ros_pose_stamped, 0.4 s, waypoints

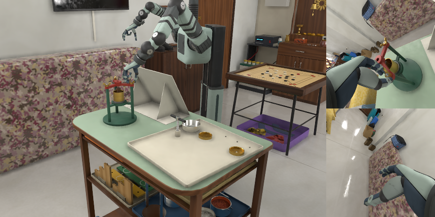R 422 -330 356, 2 1 -100, 98 -18 1, 74, tips 13 -4 105, 20 83 105, 5 83 105, -8 34 55. L 518 371 230, 0 -1 -100, -91 41 0, 21, tips 21 -21 105, 18 -56 106, 5 -55 105, -9 -34 54. Base. Camera 708 1836 635, -23 -91 -36, -97 24 0
right_pose: {position: {x: 0.4217, y: -0.3300, z: 0.3556}, orientation: {x: 0.767, y: 0.642, z: 0.008, w: 0.003}}
right_gripper: {position: 0.0742}
right_thumb: {thumb_x: 0.0128, thumb_y: -0.0038, thumb_z: 0.1046}
right_index: {index_x: 0.0201, index_y: 0.0828, index_z: 0.1051}
right_middle: {middle_x: 0.0053, middle_y: 0.0833, middle_z: 0.1049}
right_ring: {ring_x: -0.0085, ring_y: 0.0339, ring_z: 0.0553}
left_pose: {position: {x: 0.5183, y: 0.3714, z: 0.2300}, orientation: {x: 0.542, y: -0.840, z: 0.002, w: 0.003}}
left_gripper: {position: 0.0214}
left_thumb: {thumb_x: 0.0205, thumb_y: -0.0213, thumb_z: 0.1047}
left_index: {index_x: 0.0184, index_y: -0.0558, index_z: 0.1057}
left_middle: {middle_x: 0.0055, middle_y: -0.0548, middle_z: 0.1051}
left_ring: {ring_x: -0.0086, ring_y: -0.0341, ring_z: 0.0537}
base: {forward: 0.0000, left: 0.0000, turn_left: 0.000}

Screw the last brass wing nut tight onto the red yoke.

right_pose: {position: {x: 0.4220, y: -0.3292, z: 0.3557}, orientation: {x: 0.767, y: 0.642, z: 0.008, w: 0.003}}
left_pose: {position: {x: 0.5173, y: 0.3666, z: 0.2317}, orientation: {x: 0.623, y: -0.782, z: 0.003, w: 0.004}}
left_gripper: {position: 0.0212}
left_thumb: {thumb_x: 0.0136, thumb_y: -0.0212, thumb_z: 0.1047}
left_index: {index_x: 0.0194, index_y: -0.0557, index_z: 0.1057}
left_middle: {middle_x: 0.0055, middle_y: -0.0558, middle_z: 0.1051}
left_ring: {ring_x: -0.0086, ring_y: -0.0340, ring_z: 0.0533}
